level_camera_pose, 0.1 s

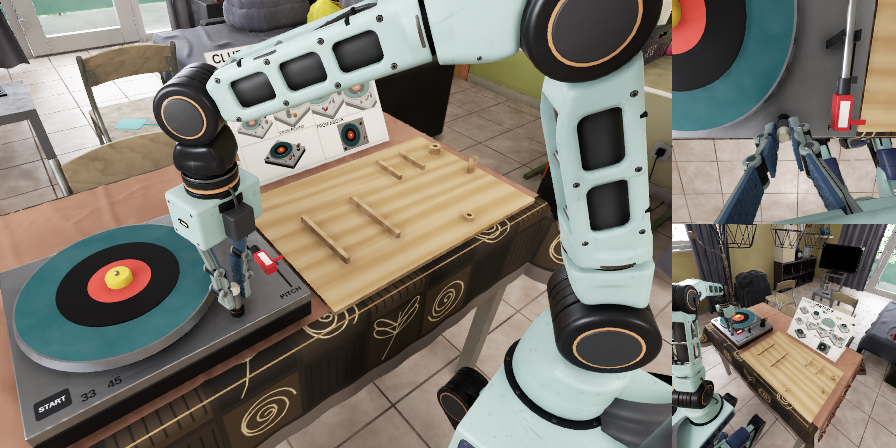R -139 462 419, 0 100 0, 63 -1 78, 16. Base. Camera 583, 1 63 78, 100 -2 0
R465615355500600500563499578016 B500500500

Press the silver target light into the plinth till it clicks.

R465618355500600501563499578001
